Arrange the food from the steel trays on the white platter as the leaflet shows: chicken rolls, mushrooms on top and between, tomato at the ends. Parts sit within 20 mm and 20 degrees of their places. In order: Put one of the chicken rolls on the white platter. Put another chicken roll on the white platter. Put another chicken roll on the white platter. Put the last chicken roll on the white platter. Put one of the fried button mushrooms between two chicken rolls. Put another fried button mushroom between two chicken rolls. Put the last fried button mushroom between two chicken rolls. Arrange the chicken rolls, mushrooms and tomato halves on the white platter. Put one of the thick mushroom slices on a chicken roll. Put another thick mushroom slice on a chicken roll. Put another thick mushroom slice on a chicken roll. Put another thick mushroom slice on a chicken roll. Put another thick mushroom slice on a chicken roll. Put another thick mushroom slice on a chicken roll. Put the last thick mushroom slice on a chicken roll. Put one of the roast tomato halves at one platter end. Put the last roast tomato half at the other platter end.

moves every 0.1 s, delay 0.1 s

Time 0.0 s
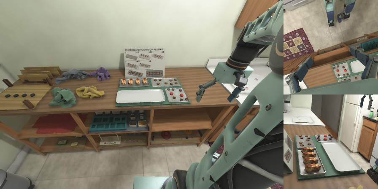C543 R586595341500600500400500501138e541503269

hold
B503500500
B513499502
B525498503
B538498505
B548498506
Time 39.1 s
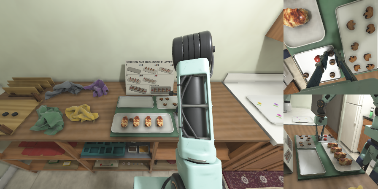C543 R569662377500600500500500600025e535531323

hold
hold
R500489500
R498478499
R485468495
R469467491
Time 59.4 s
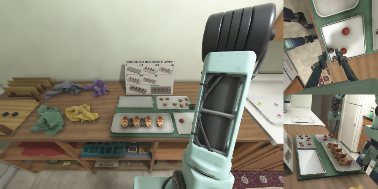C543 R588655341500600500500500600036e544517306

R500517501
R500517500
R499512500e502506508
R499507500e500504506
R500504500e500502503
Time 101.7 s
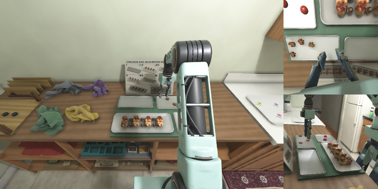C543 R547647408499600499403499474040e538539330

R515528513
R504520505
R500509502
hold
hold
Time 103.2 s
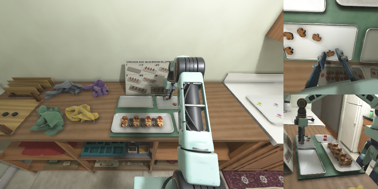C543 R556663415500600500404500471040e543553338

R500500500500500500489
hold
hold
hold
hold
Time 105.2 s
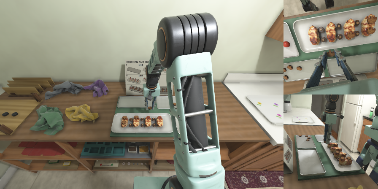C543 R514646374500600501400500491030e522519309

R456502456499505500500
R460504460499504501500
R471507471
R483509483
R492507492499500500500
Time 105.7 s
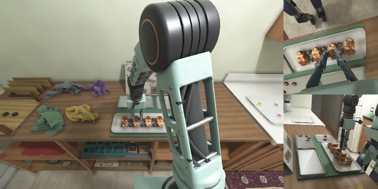C543 R495649354500600501400500498030e514514297

hold
hold
R501500501
hold
hold
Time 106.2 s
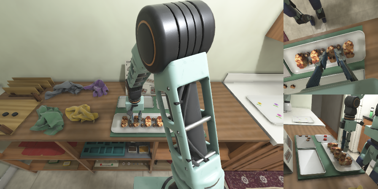C543 R493650353500600500400500498030e513515297

hold
R500505500
R500510500
R500511500
R500508500
R500504500
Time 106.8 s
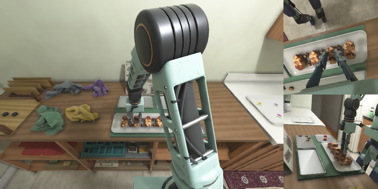C543 R493653353500600500400500498030e512516299

R500502500500500500507
hold
hold
hold
hold
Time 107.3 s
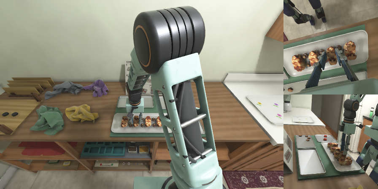C543 R493654353500600500400500498037e512517300

hold
R500493500
R502486502500500500504
R515480509500502500500
R530480519500504500500
R545486529500506500500
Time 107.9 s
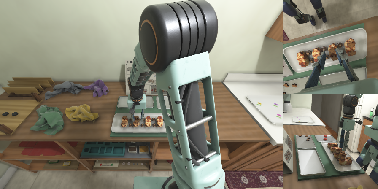C543 R498648356500600500400500500041e514515298

R555494535500508500500
R560500538500510500500
R562500539500510500500
R560500538500510500500
R561500538500511500500
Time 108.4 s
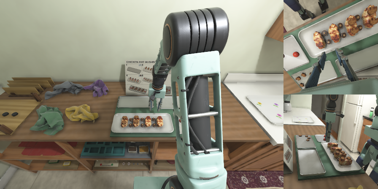C543 R528645375499600499401500516041e525518307

R561501538501511499500
R560502538501510499500
R558507537501509500500
R555515535501509500500
R539525524
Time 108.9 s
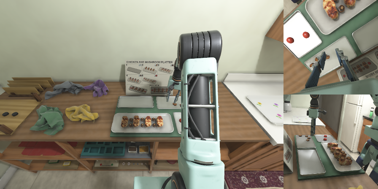C543 R560647395499600499406499535041e537530322

R520529513501502499500
R506521506501501499500
R500510502
hold
hold
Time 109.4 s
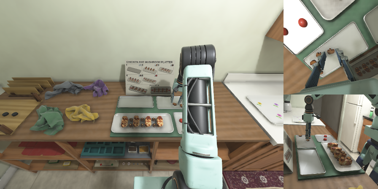C543 R569658400500600499408500538041e543541331

R499500500
hold
hold
hold
R500507500
R499513500
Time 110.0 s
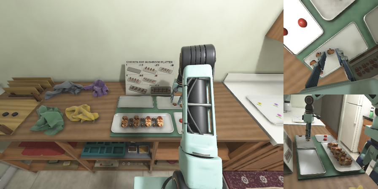C543 R568658400500600500408500538041e543540331

R499513500
R499508500
R500505500
R500504500
hold
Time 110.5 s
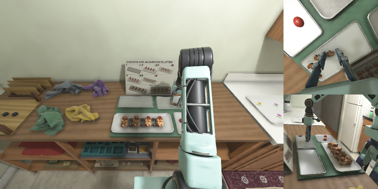C543 R568663400500600500408500538041e543543332

hold
R500500500500500500489
hold
hold
hold
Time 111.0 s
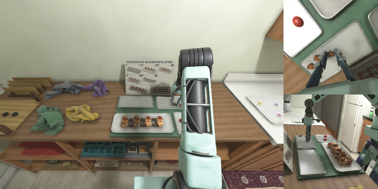C543 R568663400500600500408500538030e543543332

hold
hold
R500492500
R499483499
R494471495500498500500
R486463490500496500500e488475482
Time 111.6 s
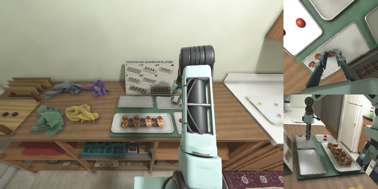C543 R568659400500600500407500538030e543541331

R469467479500492500500
R453479468500489500500
R445491462499488500500
R444497461499488500500
R442500461499487500500
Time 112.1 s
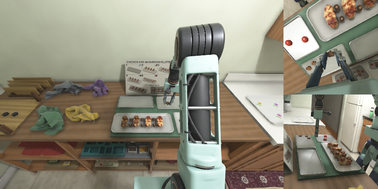C543 R550646388500600501403500523030e534525318

R443500461499487500500
R445502462499489500500
R449504464499491500500
R462507473499495501500
R477509484499498501500
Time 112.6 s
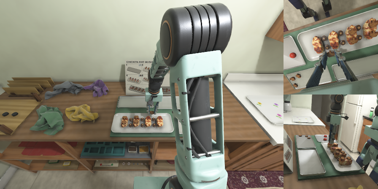C543 R517648365501600501400501501030e523516304

R490507494
R497503498
hold
hold
hold
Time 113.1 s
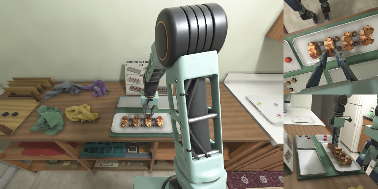C543 R513650362500600500400500500030e521516303

R500505501
R500510500
R500511500
R500508500
R500504500
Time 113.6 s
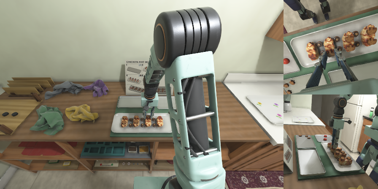C543 R513654363500600500400500501030e520517305

R499502500500499500507
hold
R500500500
hold
hold
hold
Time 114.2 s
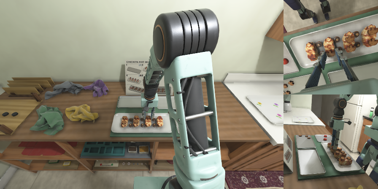C543 R513654363500600500400500500037e520518306

R500493500
R502486501500501500503
R512481506501503500500
R526481513500504500500
R541486521500507500500
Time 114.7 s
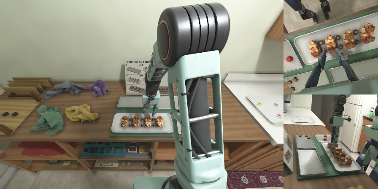C543 R517648364500600500400500502040e522516303

R552494526500511500500
R556499528500513500500
R557500529500514500500
R557500529500514500500
R557500529500515500500
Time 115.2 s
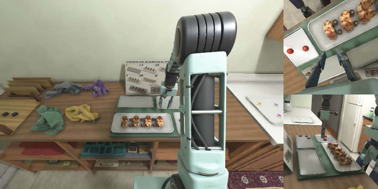C543 R545645378499600500403499524040e531519310

R557500528500515499500
R556502528501514499500
R554510527501512499500
R549519525501510500500
R533526517501506500500
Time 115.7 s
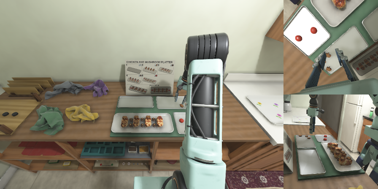C543 R575648394500600499412500548040e543531323

R515526508501503499500
R504518503501501499500e499511508
R500509501
R500503500
hold
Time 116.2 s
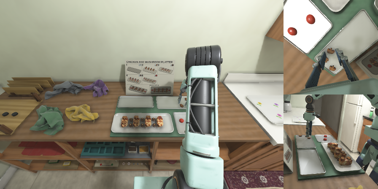C543 R582657397500600500414500551040e548541330

hold
R499507500
R499513500
R499513500
R500509501
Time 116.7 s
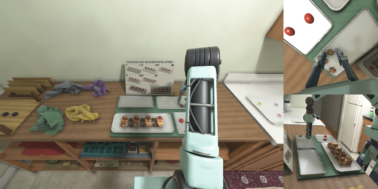C543 R582661397500600500414500551040e548542331

R500506500
R500503500
R500501500
R500500500500500500486
hold
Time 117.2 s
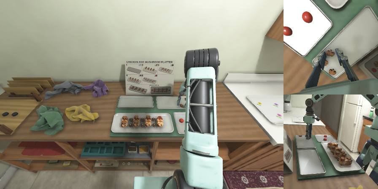C543 R582663397500600500414500551040e548544332

R500500500
hold
hold
hold
hold
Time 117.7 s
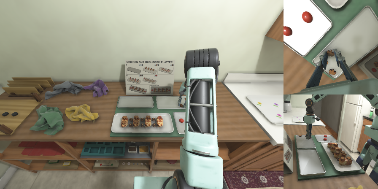C543 R582663397500600500414500551027e548544332

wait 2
R500493500
R499483499
R493470496500496500500
R485463490500490500500
R468468480500483500500
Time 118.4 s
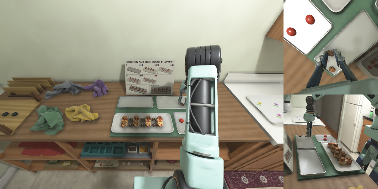C543 R580656396500600500413500549027e547539329

R453479470500478500500
R443490465499475500500
R442497463499473500500
R442500463499471500500
R442500463499470500500
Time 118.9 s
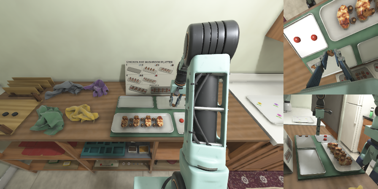C543 R556646381500600501401500511027e537522314

R442500463499471500500
R442501463499474500500
R444502464499477501500
R448503467499481501500
R462507476499489501500
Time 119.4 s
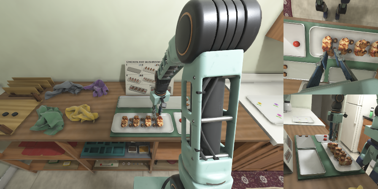C543 R525647361500600501408501460027e529513300

R476510485
R490507494499499500500
hold
R500500500
R501500500500501501500
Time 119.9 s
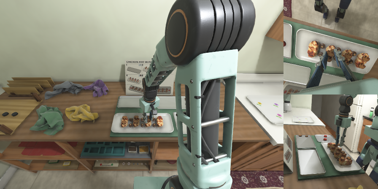C543 R513650354501600500413501450027e525513298

hold
R500500500
R500501500
R500506500
R500510500
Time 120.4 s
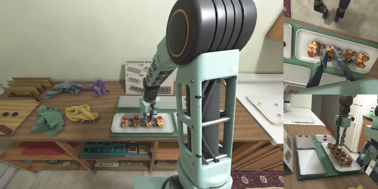C543 R513650354500600500413500451027e525513298

R499510500
R499507500
R500504500
R500502500500500500509
hold
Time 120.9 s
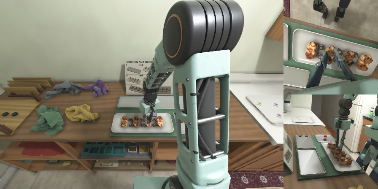C543 R513654354500600500413500451027e525514301

R500500500
hold
hold
hold
R500493500
R502486501
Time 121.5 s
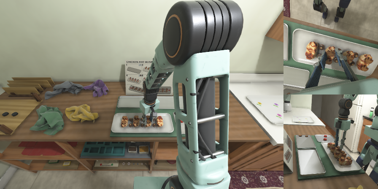C543 R513654354500600500413500451036e525514301

R513481507500497500500
R526480515500494500500
R541486524500491500500
R551494530500488500500
R556499532500485500500
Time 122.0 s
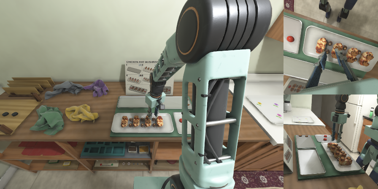C543 R524645360500600500417500444036e530512299

R557500533500483499500
R557500533500482499500
R556501533501482499500
R556501532501482500500
R557500532501482500500e526520520
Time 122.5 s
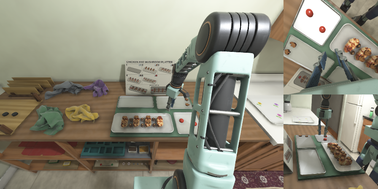C543 R554645377500600499438499421036e545520310

R557500533501483499500e526523520
R555502532501484499500
R554509531501485499500
R550518529501488499500
R533526519501492500500
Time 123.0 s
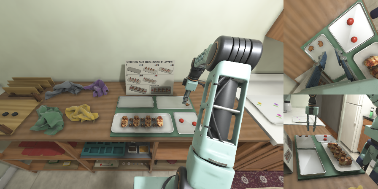C543 R584647394500600499466499406036e561534322

R516527510
R505519504501499499500
R501509501
R499503500
hold
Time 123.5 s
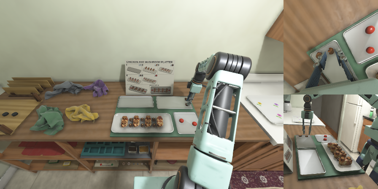C543 R594657400500600499473499404036e567545328

hold
hold
R500507499
R500513499
R500514499
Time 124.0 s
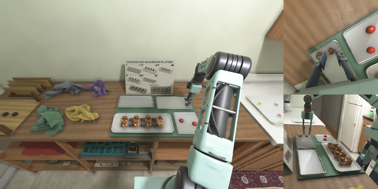C543 R594658400500600500473500404036e567546328

R500509500
R499505500
R499503500
R500502500
hold
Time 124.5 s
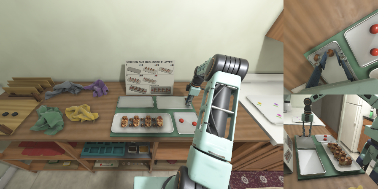C543 R594663400500600500473500404036e568548329

R500500500500500500490
hold
hold
hold
R500500500500500500497
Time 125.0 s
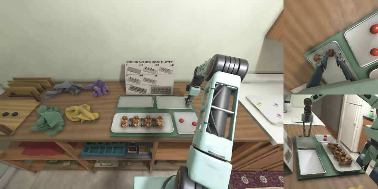C543 R594663400500600500473500404026e568548329

hold
R500500500500500500490
hold
R500500500500500500505
hold
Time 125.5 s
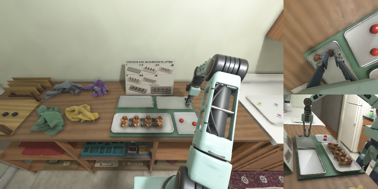C543 R594663400500600500473500404021e568548329

hold
R500500500500500500497
hold
hold
hold
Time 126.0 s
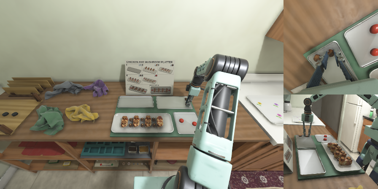C543 R594663400500600500473500404026e568548329

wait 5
R500493500
R500484499500502500500
R496472497500511500500
R490466494500521500500
R479470488500531500500
